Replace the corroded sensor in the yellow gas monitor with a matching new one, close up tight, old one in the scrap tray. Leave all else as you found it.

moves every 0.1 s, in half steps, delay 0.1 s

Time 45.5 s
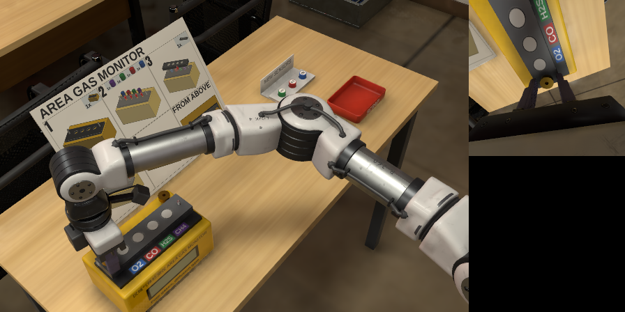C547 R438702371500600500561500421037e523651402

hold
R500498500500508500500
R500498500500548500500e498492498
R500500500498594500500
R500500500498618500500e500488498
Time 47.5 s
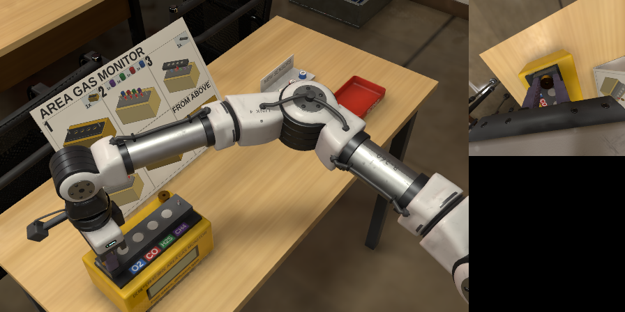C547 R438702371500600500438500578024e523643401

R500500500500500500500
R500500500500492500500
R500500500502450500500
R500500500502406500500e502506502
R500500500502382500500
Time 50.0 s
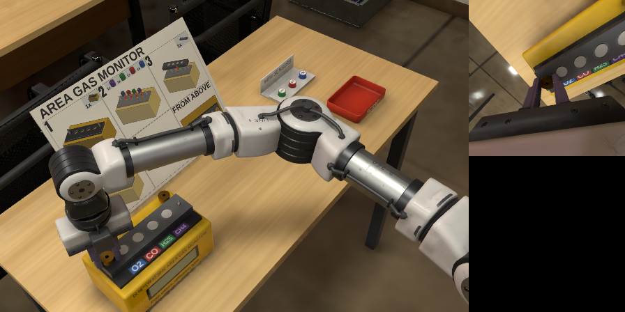C547 R438702371500600500582500558023e523652402

R500500498500378500500
R500500498502378500500e498504500
R500500498502386500514
R502500500502426500508
R502500500500470500500
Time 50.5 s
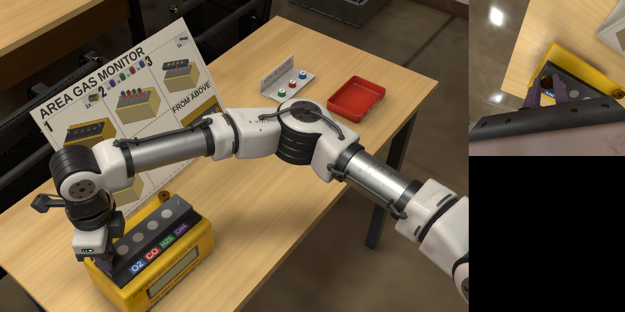C547 R438702371500600500498500600023e522653402

hold
R500500500
Re498490498
hold
hold
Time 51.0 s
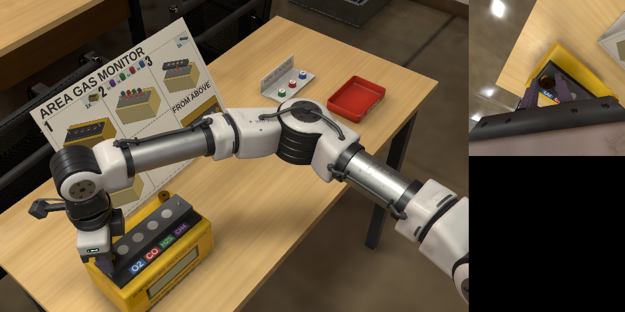C547 R438702371500600500485500599031e523653402

hold
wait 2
R500500500500550500500
R500500500500598500500
R500500500498620500500e500494500
R500500500498622500500
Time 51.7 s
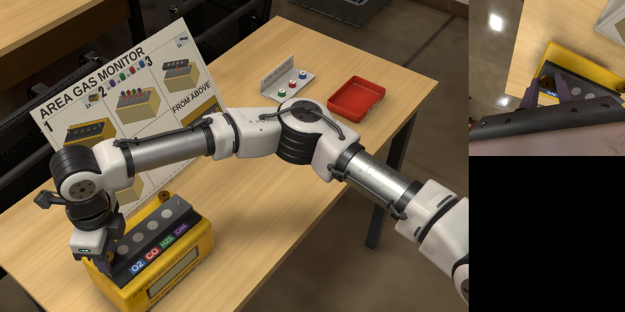C547 R438702371500600500519500598031e523653402

R500500500498624500500e500494500
R500502500498624500500
R500500500498624500500e502492500
R500500500498622500500
R500498500498622500500e502492500
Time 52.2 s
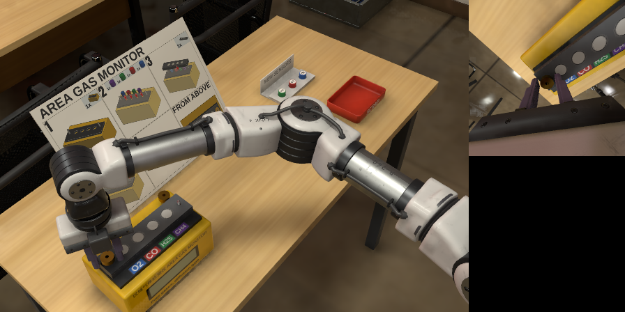C547 R438702371500600500596500527031e523652402

R500500500498622500500
R500500500498624500500e502492500
R500500500498624500500
R500498500498622500500e498490498
R500500500498622500500
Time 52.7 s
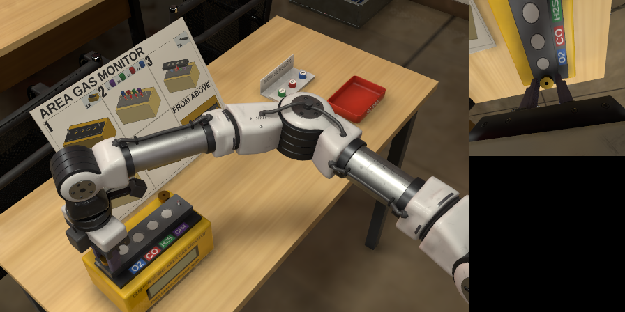C547 R438702371500600500575500434031e523650402

R500500500498622500500e498490498
R500500500498624500500
R500500500498624500500e498490498
R500500500498622500500
R500500500498622500500e500488498
